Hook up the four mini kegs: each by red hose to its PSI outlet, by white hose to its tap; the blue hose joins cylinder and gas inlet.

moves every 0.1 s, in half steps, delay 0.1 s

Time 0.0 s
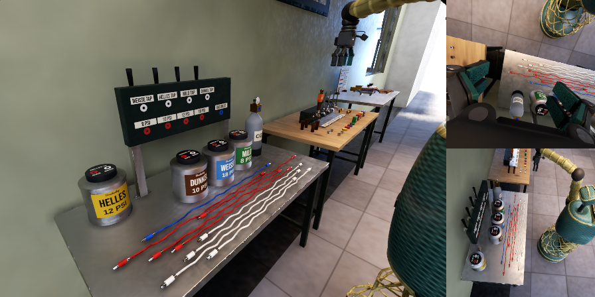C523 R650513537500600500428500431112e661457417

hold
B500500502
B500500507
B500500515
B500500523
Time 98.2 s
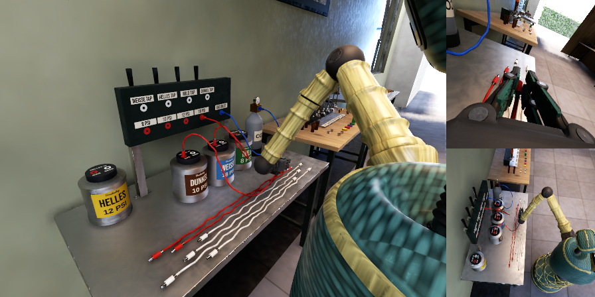C523 R582628498563532571576493435014e605506442

R424420421489498492500e468440451
R422420420489498492500e470444450
R422420417488498495500e474446448
R423420419489498497500e475446447
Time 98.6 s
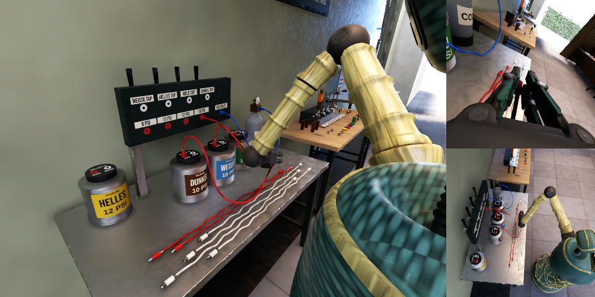C523 R567611481562535570577484439014e599493432

R423420419491496496500e475450447
R423422419491494496500e477454446
R424420421492494498500e478456444
R423420419495492498500e480456443
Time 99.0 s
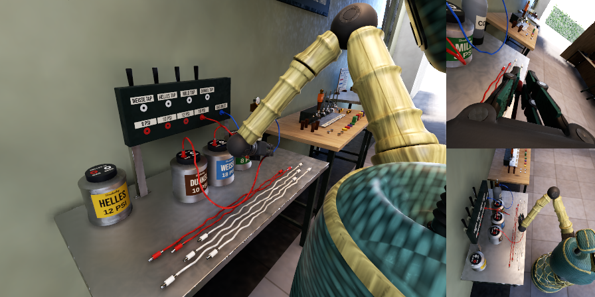C523 R550595464561538570579478443014e595482421

R423422419495488498500e481458442
R422422420495482498500e487458439
R421420423496476497500e489460440
R419426433499470498500e493468447
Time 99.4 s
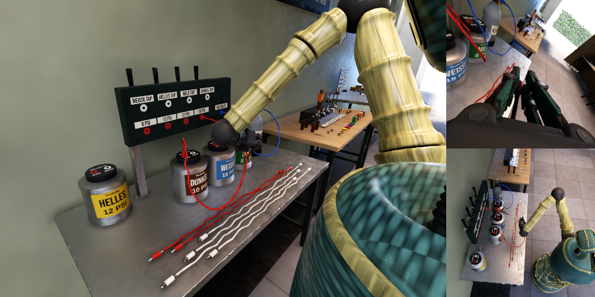C523 R534578447554541574584475452014e591472408

R413436450501466497500e494476456
R405456486503458496500e492490477
R396472519504450495500e493500499
R388488550506444494500e496512523
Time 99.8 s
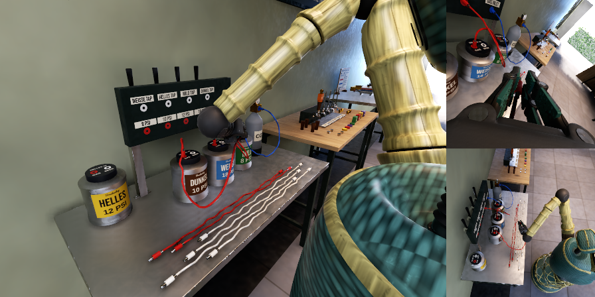C523 R516565437535539585593473475014e590467399

R383496569506436494500e506522540
R381502577508430493500e521528550
R380500576510424492500e532534558
R380502576511420491500e542542568
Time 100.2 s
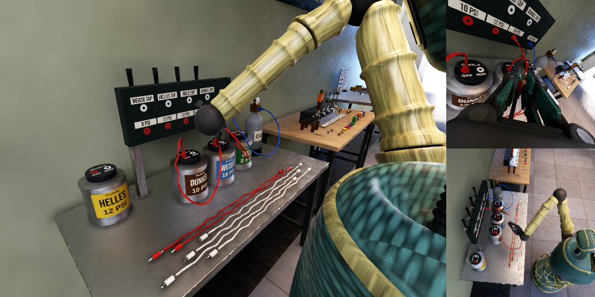C523 R492563450497534594594468515014e590471405

R381500575511422491500e542550573
R389506573510436492500e523554570
R395512570508452493500e496554564
R405524564505470497500e467550552
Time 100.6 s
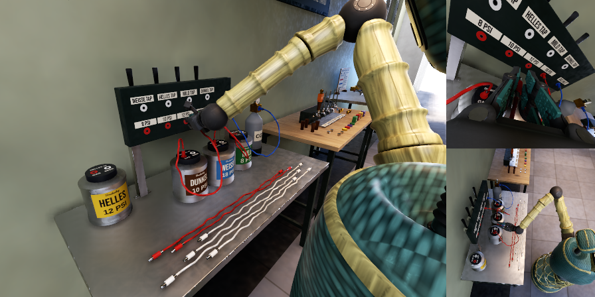C523 R468564466452530582572460557014e596480419

R421534560504486498500e449548540
R437542551
R452544540
R465534528
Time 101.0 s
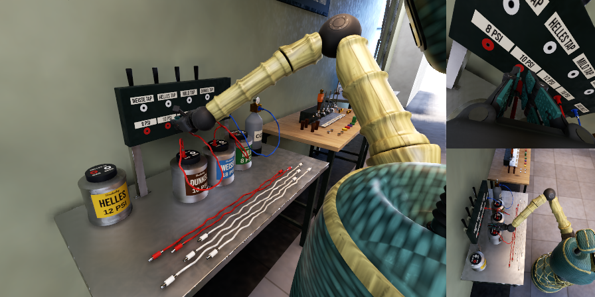C523 R452571479442529576563457565014e587490427

R478522519
R490510510
hold
hold
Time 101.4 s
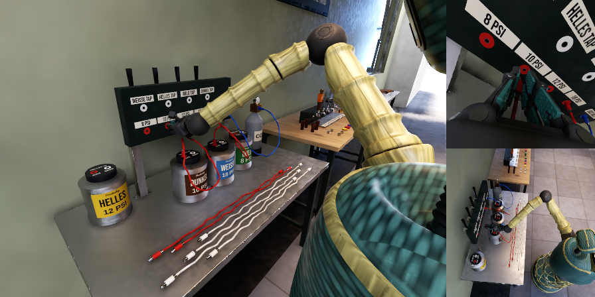C523 R447576484442529576563457565014e581494430

hold
hold
hold
hold
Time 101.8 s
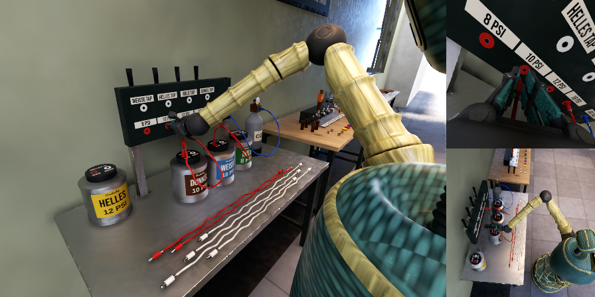C523 R447576484441529576563457565014e581494430

R492496511
R487494521
R485494527e497512511
R486496524e497514511
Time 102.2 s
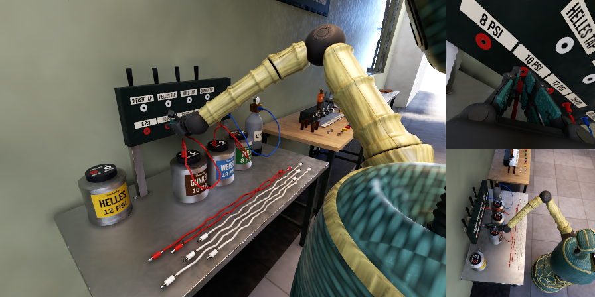C523 R445575486442529576563457565014e580494430

R488496520e494508506
R489498513e492504502
R489496509e491502500
R491500505e493504499
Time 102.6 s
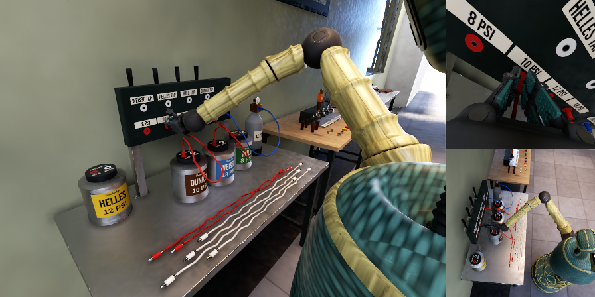C523 R442575491441529576563457565014e579497432

R492500507e494504501
R490500508e494504501
Re496502500
R495500503501498502500
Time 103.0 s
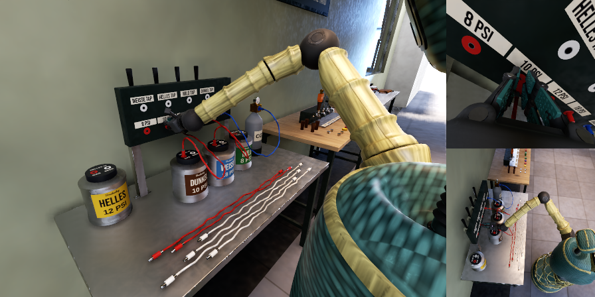C523 R441575492442529576563457565014e577497432

R496500505
hold
hold
hold
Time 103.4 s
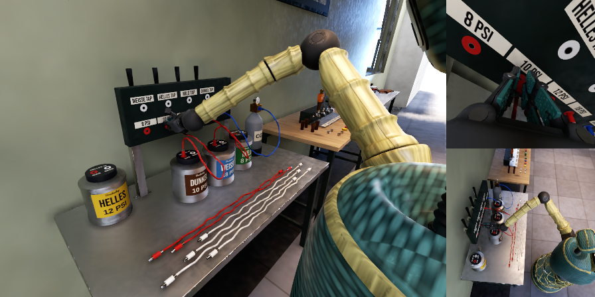C523 R441575492441529575563457565014e578498432

hold
hold
hold
R490500510
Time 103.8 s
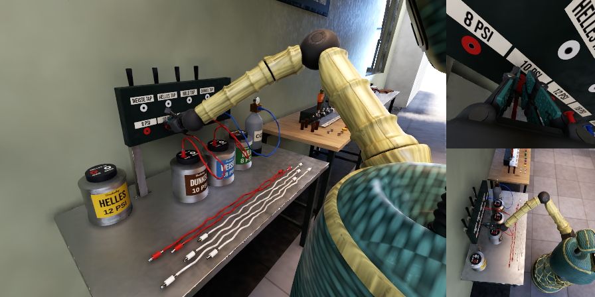C523 R441575492441529576563457565014e577497432

R484500516504500503500
R479502521505498504500
R479502521
R477502524503498505500
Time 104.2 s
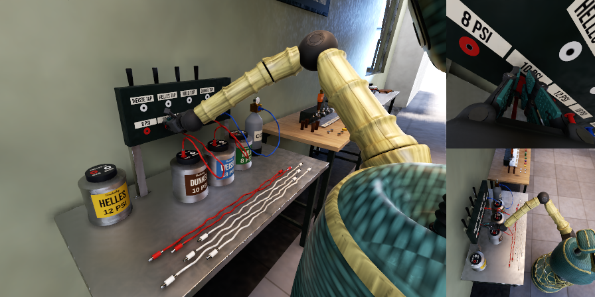C523 R440575493441528576563457565014e576498432

R476502527506498506500
R476502527509494509500
R479502523511492512500
hold
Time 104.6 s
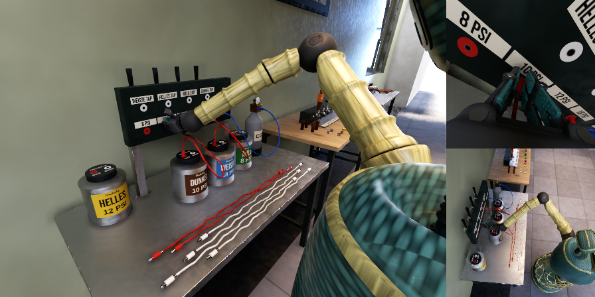C523 R439575494439525575563457565014e576500433

hold
R480500518505498504500
hold
hold
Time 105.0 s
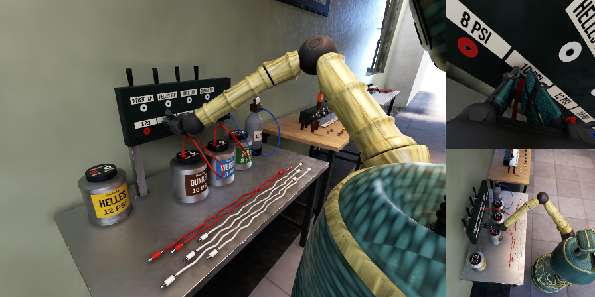C523 R439575494438523575563457565014e577502435

R488500511502498504500
R496500505501500502500
R498500501
R500498496500500500500
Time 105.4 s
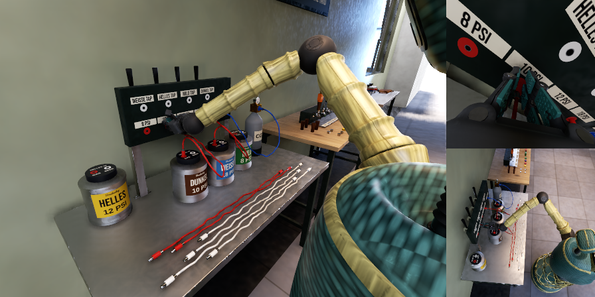C523 R439575494438523575563457565014e578501435

R503498496
R503498496500500500518
hold
hold
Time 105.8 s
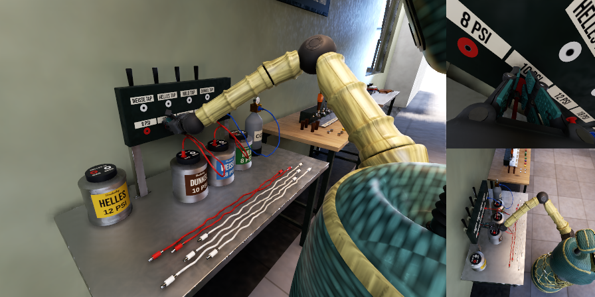C523 R439575494438523575563457565019e578501435

R502500499
hold
R502496492
R509488479
